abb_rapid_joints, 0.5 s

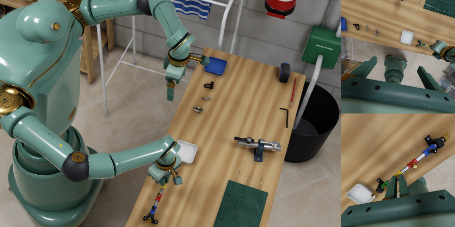R joints 102 26 -102 73 123 -95 104, 595 -164 63, 0 0 -100, -47 -88 0, 8. L joints 125 11 -90 65 158 -131 104, 549 60 322, 0 0 -100, 0 -100 0, 110. Torso joints 266. Camera 853 -1024 1656, -17 58 -80, 94 34 4
T_ROB_R: MoveAbsJ [101.7,25.6,-102.0,73.2,122.8,-95.0,103.8], vmax, fine, tool0;
T_ROB_R: g_MoveTo 7.5;
T_ROB_L: MoveAbsJ [124.8,11.4,-90.1,65.0,157.6,-131.0,103.7], vmax, fine, tool0;
T_ROB_L: g_MoveTo 110.0;
Set_torso [265.7];

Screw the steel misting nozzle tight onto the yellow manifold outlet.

T_ROB_R: MoveAbsJ [107.4,24.1,-111.9,73.3,127.2,-87.6,153.4], vmax, fine, tool0;
T_ROB_R: g_MoveTo 0.0;
T_ROB_L: MoveAbsJ [124.9,11.4,-90.1,65.0,157.7,-131.0,103.7], vmax, fine, tool0;
